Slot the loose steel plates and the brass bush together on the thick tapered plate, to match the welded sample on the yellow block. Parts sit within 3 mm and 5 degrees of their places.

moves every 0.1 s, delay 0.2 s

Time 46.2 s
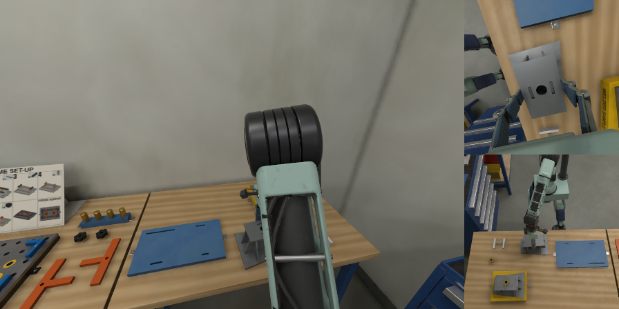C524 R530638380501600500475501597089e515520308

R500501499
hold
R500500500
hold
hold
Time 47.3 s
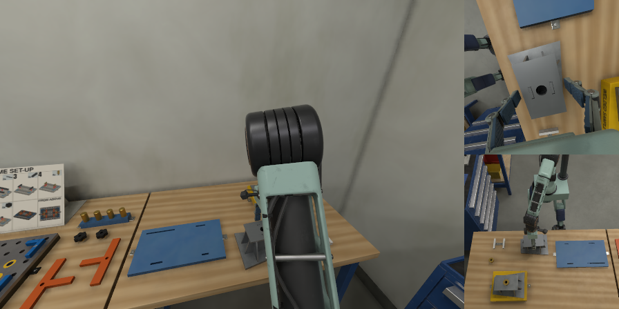C524 R530639380500600500475500597106e515520308

R514481509500500500460
R529481518500500500460
R542488526499500500460
R550494531499500500471
R554498534e518522534
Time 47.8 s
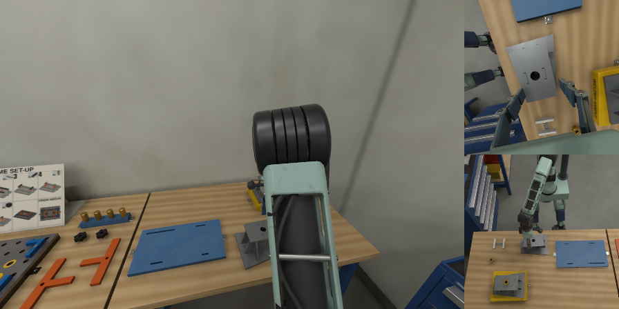C524 R539630385500600500475500597078e518519308

R554497534e520525533
R553497534e525528531
R554497534e530532531
R554497534e534538530
R551497533e537543528
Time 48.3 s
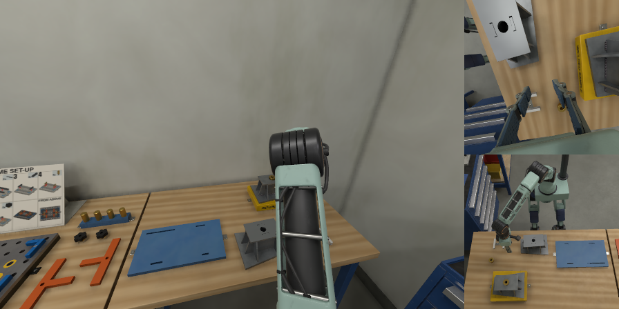C524 R568628404500600499474501597056e530533327

R536499524
R522500515
R514499510
R513499510
R514499510
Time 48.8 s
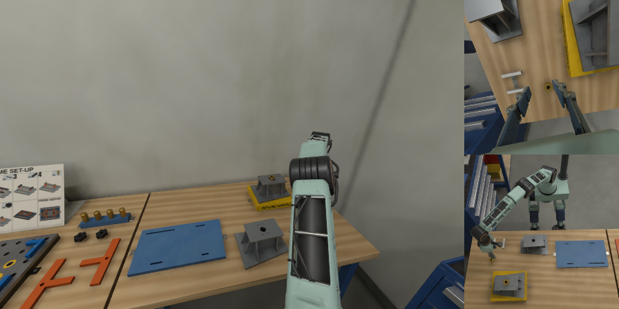C524 R588627417500600499475501597056e546553339

R514499510
R515499510
R512509507
R507528503
R503540502
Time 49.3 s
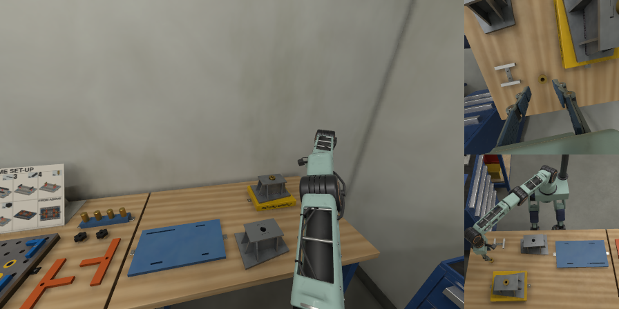C524 R596626422501600500475500597056e557568343

R501540502
R501535501
R500523500
R500509500
hold
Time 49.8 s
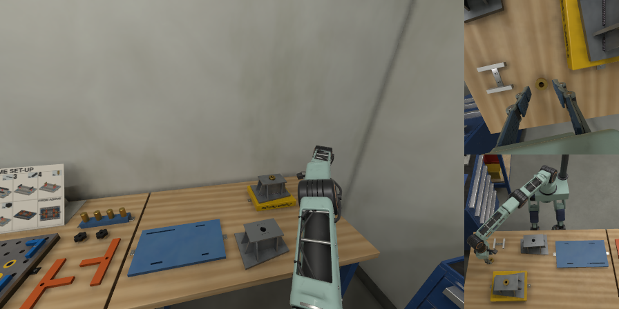C524 R597646422500600499475501597056e556572345

hold
R501501500
R502509500
R502517500
R502519500
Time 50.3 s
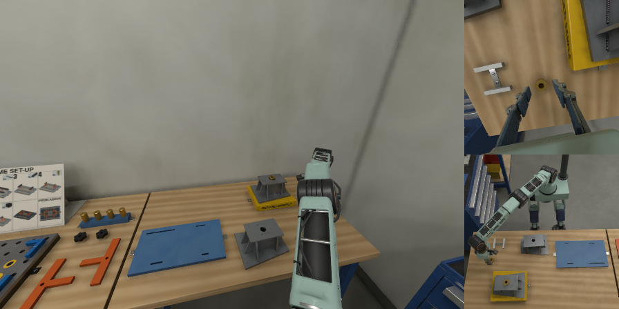C524 R598647422500600500475500597056e556572345

R503515500
R502509499
R501503500500500500460
R500500501500500500460
R500501500500501500460
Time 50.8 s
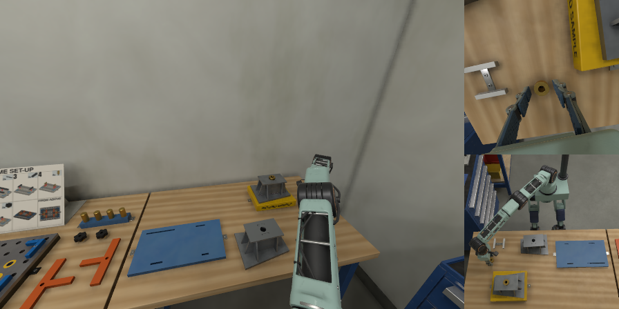C524 R599655422500600500475500597056e557575346

R500501500500500500460
R499500500500500500464
R500500500
hold
R500499500
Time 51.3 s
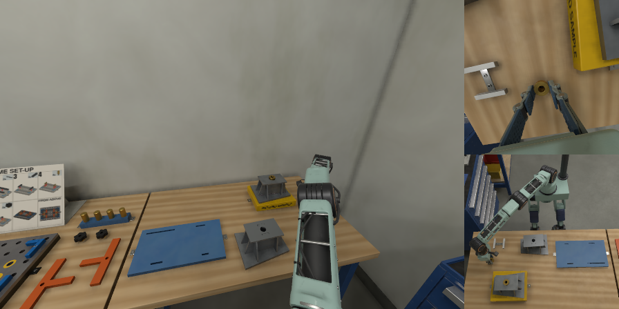C524 R599655422500600500475500597035e557576346

R500494500
R499486499
R491477494
R479472488501500499500e473453492
R467472480501500498500e460441486
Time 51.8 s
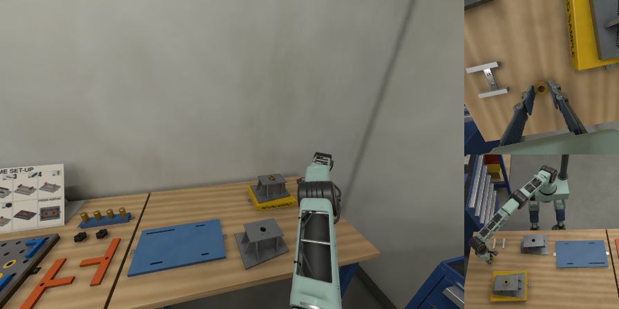C524 R598651422500600500475500597035e556574345

R459475474500500497500
R456477472499500497500
R456478472499500497500
R455477472500500498500
R455478472499500498500
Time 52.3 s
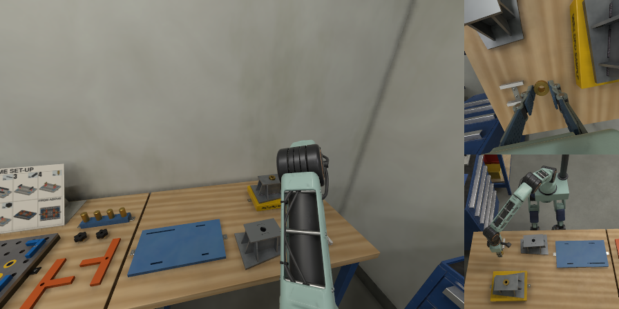C524 R578638409505600502475499597035e537544336

R456481472499500498500
R455484472499500498500
R452490471500500498500e474478467
R452497471500500497500
R453500472499500497500
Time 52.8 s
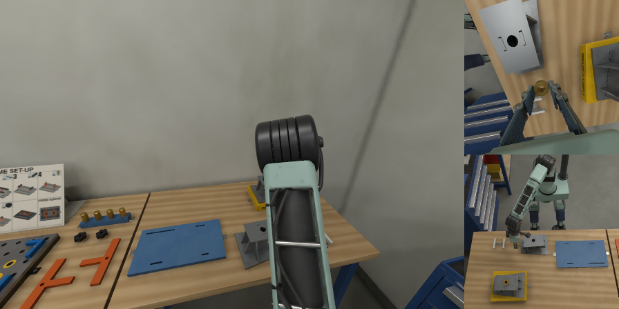C524 R553627394509600503475499597035e521525317

R456500473499500498500
R467503479500500499500
R480506488
R491505495499500500500
R498502499
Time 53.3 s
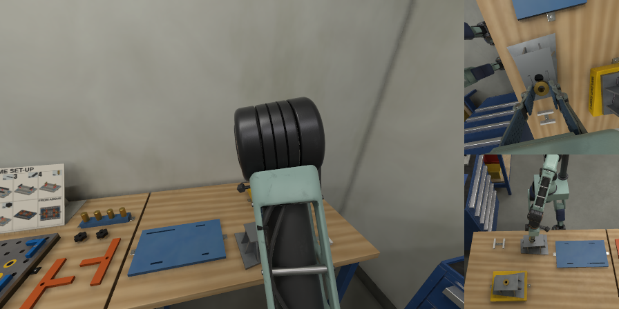C524 R531628380514599504475499597035e512517302

hold
hold
R500500500
R499502500
R499504500
R499504500
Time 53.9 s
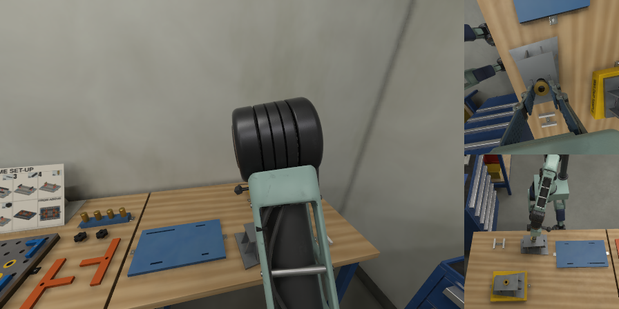C524 R530629380514599503475500597035e511517301

R500503500
R500503500
R500503500
R500503500
R500503500
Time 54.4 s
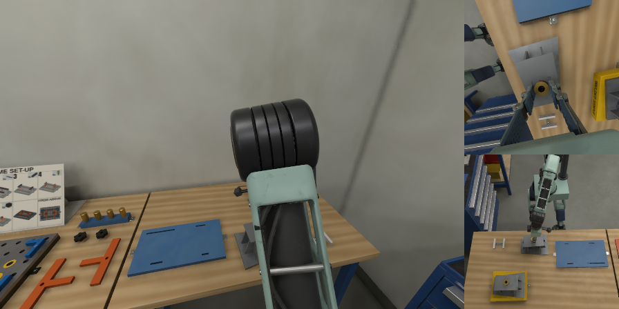C524 R529631380514599503475500597035e511517302

R500500500
hold
hold
hold
hold
hold
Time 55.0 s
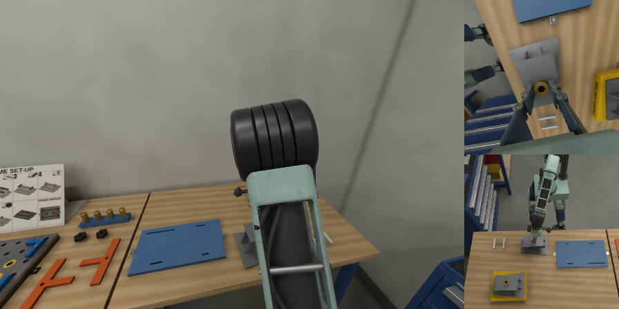C524 R529632380514599503475500597035e511518303

hold
R499501499501500499500
R498502499501504499500
R497502499501511500500
R498501500502515501500
R498500500503516501500
R497500500503517501500
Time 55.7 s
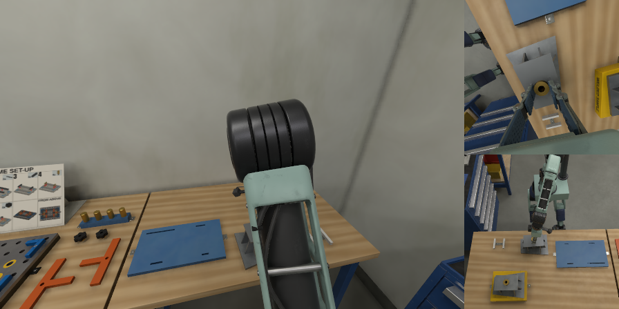C524 R529632379515599503485499599035e510518302

R498500499502517501500
R499500498501516502500
R501501500501514505500
R503501501500511506500
R504502501499506506500
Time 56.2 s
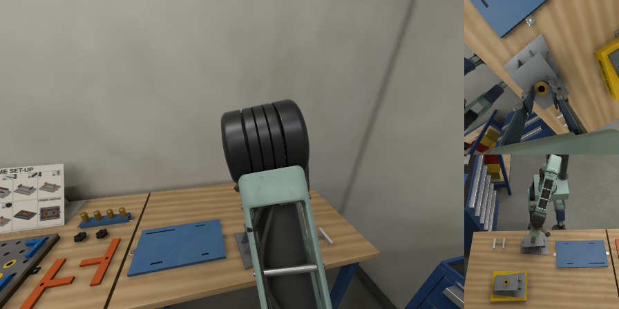C524 R529632379513599503516495599035e508518302

R504503501498502507500
R502504501499500506500
R500505501499500503500
R499504500500500501500
hold
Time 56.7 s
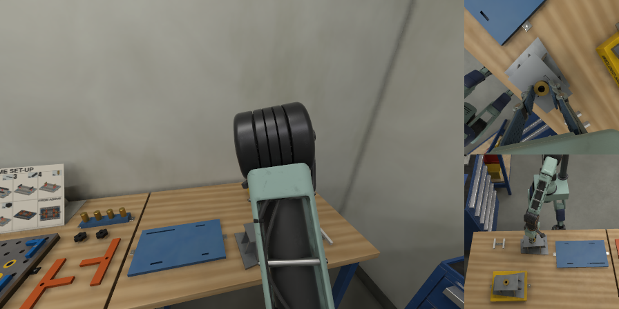C524 R530634380502600500524499597035e512519306

hold
R500501499500500500517
hold
R500500500
R500498500
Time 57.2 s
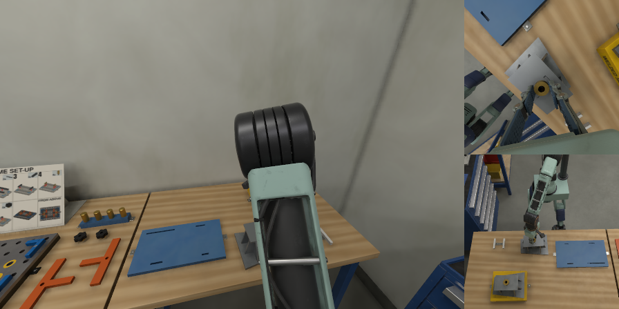C524 R530634380501600500524499597039e512519306

R500492500
R500484499500500500538
R501475495
R502468490
R503463482
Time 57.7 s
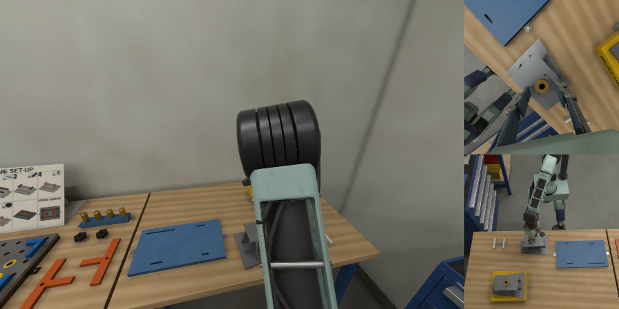C524 R530630379501600500524499597063e513518304

R504461474
R505463472
R505464474
R505472480
R503481486
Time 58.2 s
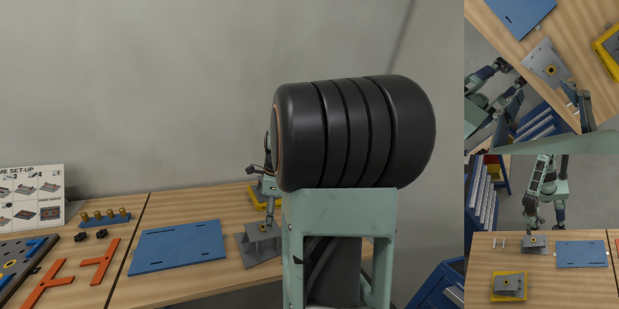C524 R532609368501600501524498597090e519511287

R501491493
hold
hold
hold
hold
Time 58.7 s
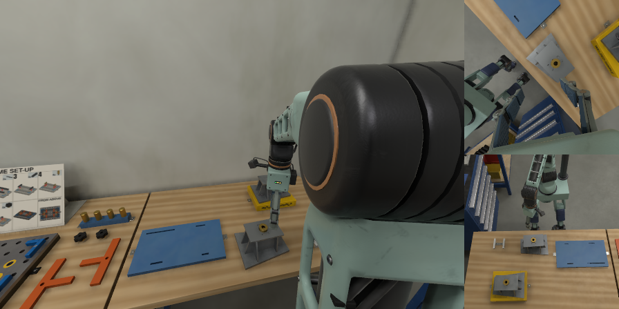C524 R533602362501600501524499597090e523509278

hold
hold
hold
hold
hold
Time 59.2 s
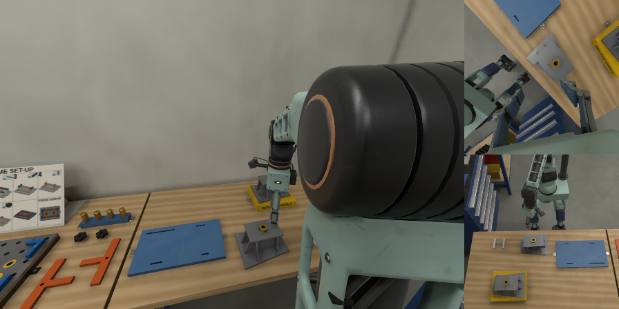C524 R533602362501600500524499597090e523509278

hold
hold
hold
hold
hold
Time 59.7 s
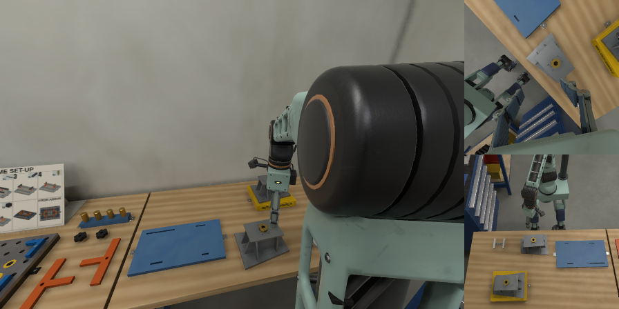C524 R533602362501600500524499597090e523509278

done
